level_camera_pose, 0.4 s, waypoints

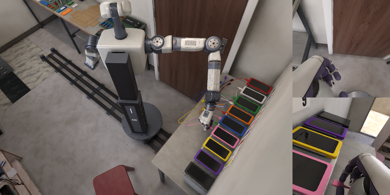R 301 1185 498, 25 93 -27, -70 -2 -72, 3, tips 17 32 106, 19 55 108, 7 45 65, -10 43 57, -22 41 52. L -258 1158 1276, 37 74 -56, -31 -46 -83, 14, tips 17 -26 106, 17 -67 108, 7 -43 74, -10 -40 66, -21 -39 60. Base. Camera 2104, -9 84 54, 99 10 0
R575796374525593473430498428003t500500500i500500500m500500500r500500500l500500500 L436790569537574444469454417014t500500500i500500500m500500500r500500500l500500500 B500500500

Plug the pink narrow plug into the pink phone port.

R576796373525593473430498428000t500501499i500496498 L436790569537574444469454417015t500501501l501500499
